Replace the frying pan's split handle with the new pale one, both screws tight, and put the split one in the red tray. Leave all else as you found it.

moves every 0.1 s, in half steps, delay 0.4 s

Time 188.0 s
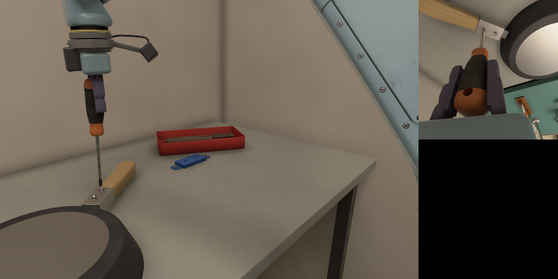C518 R448529372500600500555500417031e520471331

R495506487500564500500
R494506483500592500500
R490506482500600500500
R487506485499604501500
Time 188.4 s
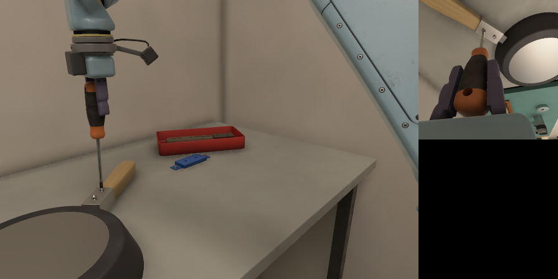C518 R449530372500600500563501423031e520472333

R483506486499606501500
R481506491500604500500
R479506494500606500500e477510492
R477506498499610501500
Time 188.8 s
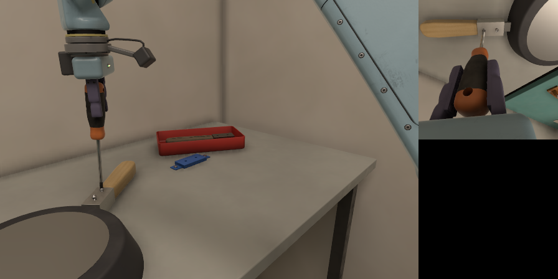C518 R447530369500600501503501400031e518470328

R477506504499610501500
R479506508499610501500
R481506512500610503500
R483506515500610503500
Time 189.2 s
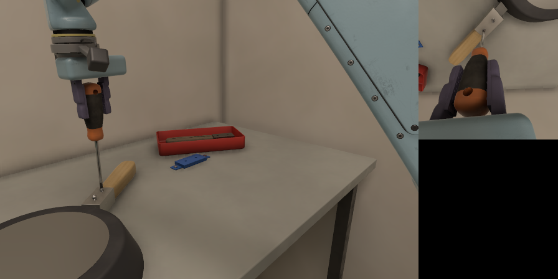C518 R443530367501600501432501427031e514471325

R484506517500614500500
R488506522500616500500
R494506521501614501500
R499506524501616501500
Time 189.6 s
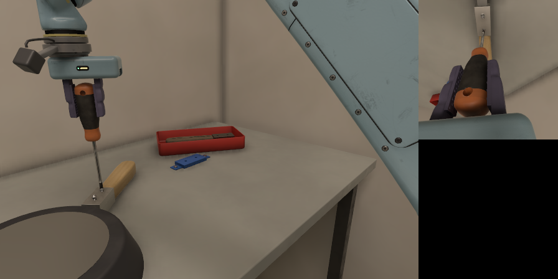C518 R439530368500600500400500499031e508474323

R504506523500616500500
R508506521500614500500
R510506518501614499500
R515506514501612499500
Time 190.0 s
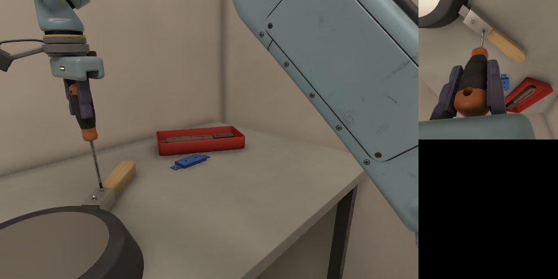C518 R437530372500600500433500574031e502477322

R519506512500612500500
R520506508500614500500
R521506504501616499500
R516506498501584499500e498494482
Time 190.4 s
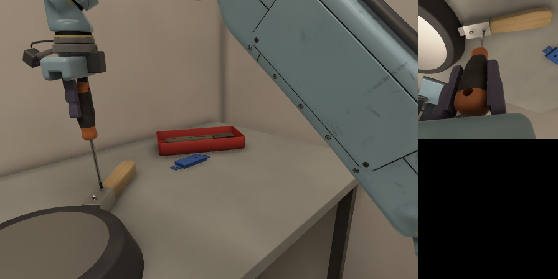C518 R439530377500600500511500599031e499479321

R507506498501540499500e501496493
hold
hold
R500504500
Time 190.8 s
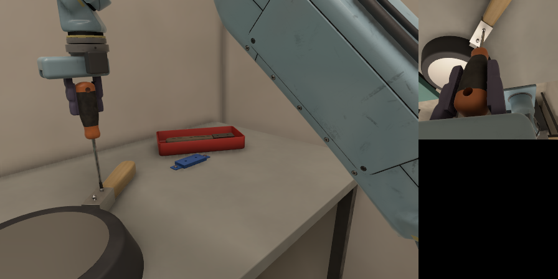C518 R443530378499600500580500560031e498478317

R499496501500498500500
R497490500500486500500
R490488499501450499500
R481494496501412499500
R479500496499392499500
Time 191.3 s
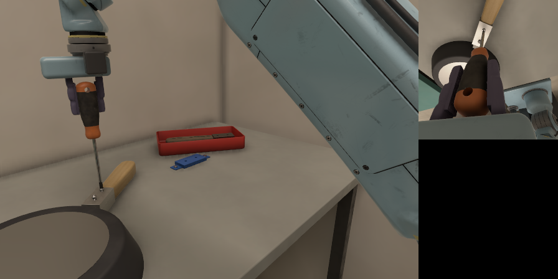C518 R444530378500600500585500553031e498478316

R480500492499390499500
R481500488500390500500
R484500482500386500500
R491498480499384499500
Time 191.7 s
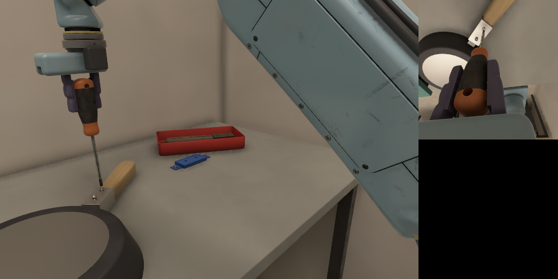C518 R441529378500600501560499580031e499478318

R495498479499384499500
R498500479500382500500
R502500477500384500500
R508500480499388499500
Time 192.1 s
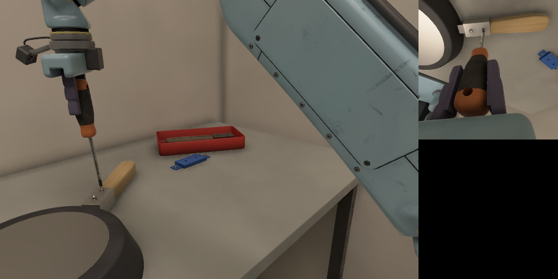C518 R438529375500600500481500598031e500479321

R512500481500390497500
R515500484500390500500
R517500488500390500500
R521500492500390500500
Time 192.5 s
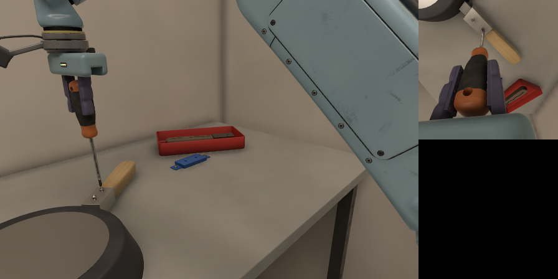C518 R437529371500600500412500548031e504476322

R520500497500394500500
R521498501501394499500
R520500505501396499500e526494519
R519500507500396500500
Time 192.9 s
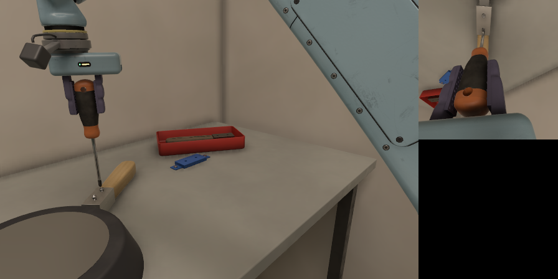C518 R440529368500600500405500468031e509473323

R517498511500398500500
R513500512501400499500
R509500517500400500500
R508500518499400499500
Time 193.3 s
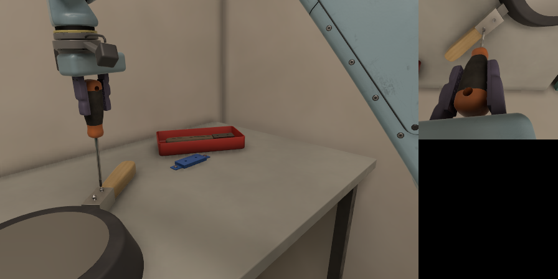C518 R445529367500600500457500410031e515471326

R506500517500420500500
R503502508500458500500
R501506501500482500500
R500512500500496500500
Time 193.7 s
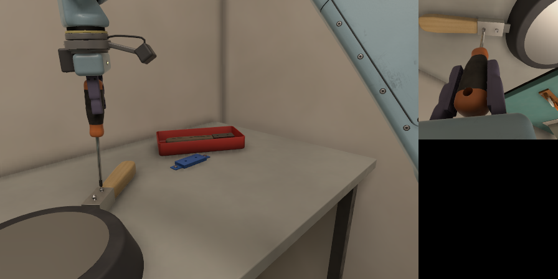C518 R448529370500600500531500405031e519471330

R498512496500526500500
R498506487500566500500
R494506483500592500500
R488506483500600500500
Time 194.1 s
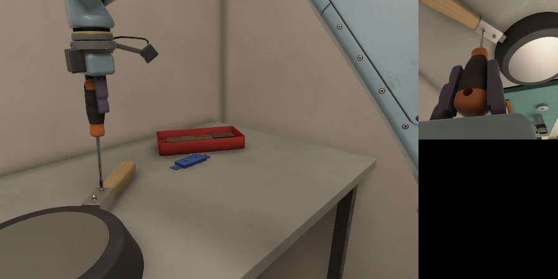C518 R449529372500600500565500424031e520472333

R485506483500604500500
R484506488499604501500
R481506491499606501500
R480506495499604501500
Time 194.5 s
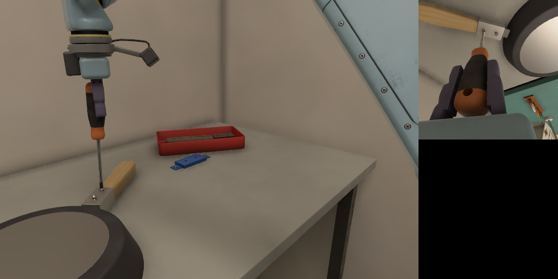C518 R448530370500600501531501405031e519470330

R477506498500610500500
R476506502499610501500
R478506506499610501500e473514499
R479506511500612503500
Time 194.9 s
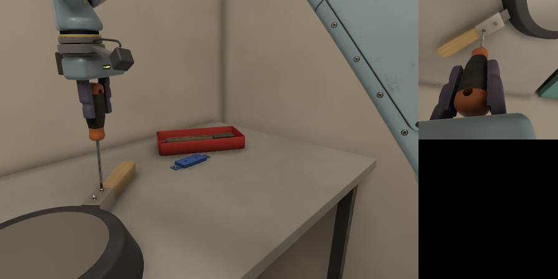C518 R445530367500600500456500410031e515470325

R482506516500612503500
R485506519499614501500
R489506520500614500500
R494506521501614501500
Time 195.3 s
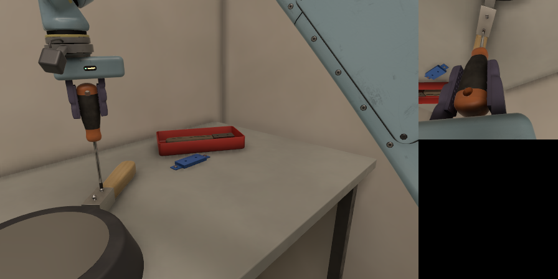C518 R440530367501600500405501469031e509473323

R498506523501614501500
R504506523500612500500
R508506521500616500500
R512506519500616500500
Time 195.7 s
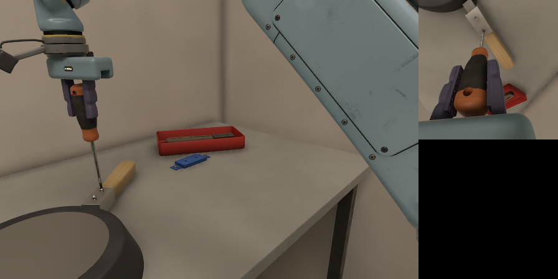C518 R437530371500600500413500550031e503476323

R516506515500614500500
R517506511501614499500
R519506507501616499500
R520506502500614500500
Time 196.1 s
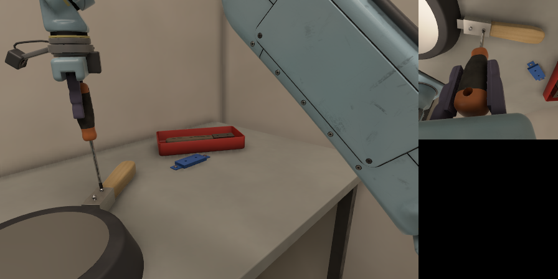C518 R438530375500600500479500598031e500479322

R516506501500586500500
R507506498501540499500
hold
R500506500
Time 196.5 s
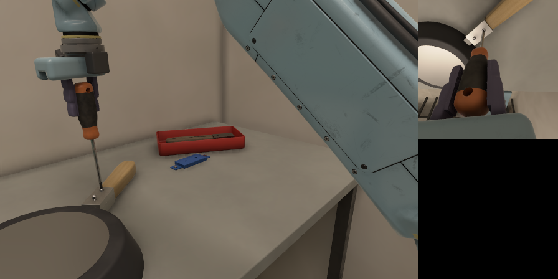C518 R441530378500600500559500581031e498479318

hold
R499500501499498499500
R497492500500494500500
R493488499500466500500
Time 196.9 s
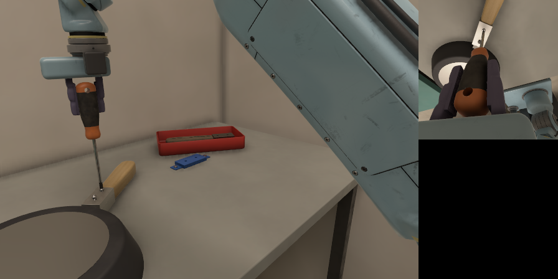C518 R444530378500600500585500553031e497478315

R486490498500424500500
R480498498500398500500
R479500494500390500500
R481498488500386500500e511502521
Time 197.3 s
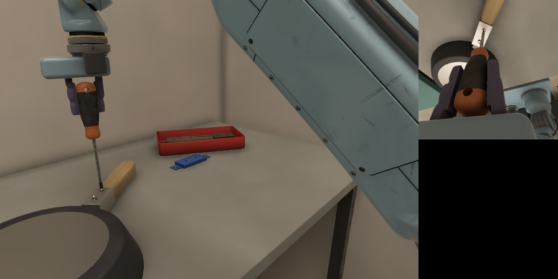C518 R443530378500600500584500555031e497478316

R484500485501386499500e512498517
R488500483500386500500
R492500479499386499500
R498500479499384499500
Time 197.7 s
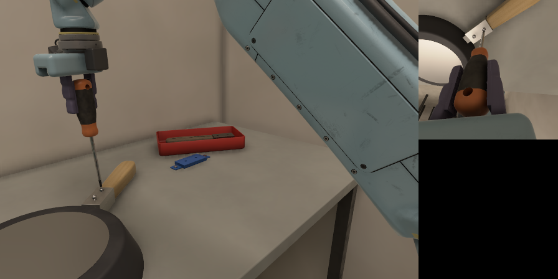C518 R440529377500600500532500595031e498479320

R502500477500384500500
R505500477500384500500
R509498481501388499500
R512500484501388499500
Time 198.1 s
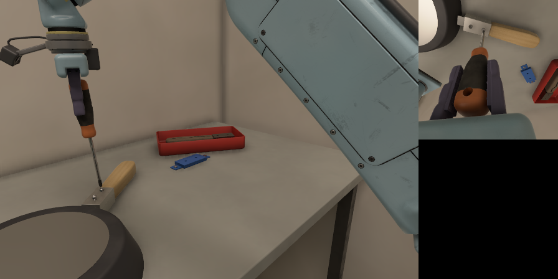C518 R437529374500600500448500586031e501478322

R517500488499392499500
R519500488499390499500
R520500494500392500500
R521498498501394499500
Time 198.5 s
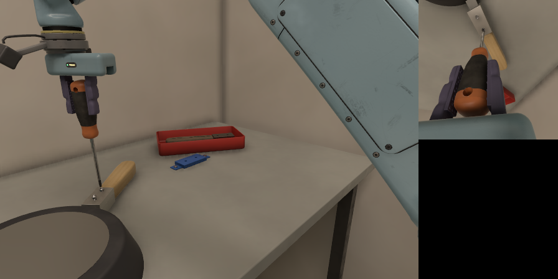C518 R438529369500600500401500516031e506475323

R521498504501394499500
R519500507500394500500
R517500511500396500500
R516500512500398500500
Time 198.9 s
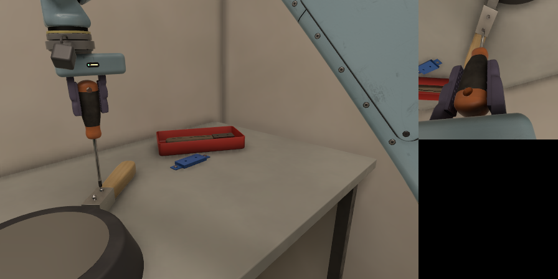C518 R442529367500600500420500440031e512472324

R512500514500400500500e519504526
R509500517500402500500
R506500520500410500500
R503500511500442500500
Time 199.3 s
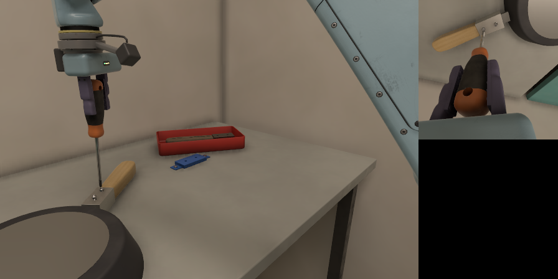C518 R446529368500600500487500401031e517470327

R500504503500474500500
R500510500500492500500
R499514499500510500500
R497510492500550500500
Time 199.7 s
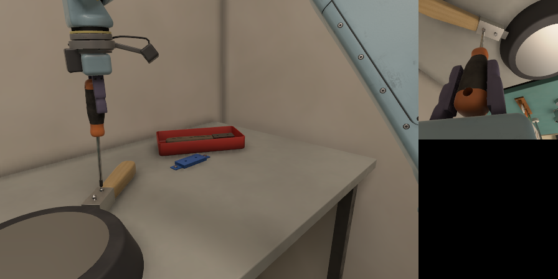C518 R448529372500600500556500417031e520471332

R495506485500584500500
R491506483500596500500
R488506483500602500500
R484506485500606500500
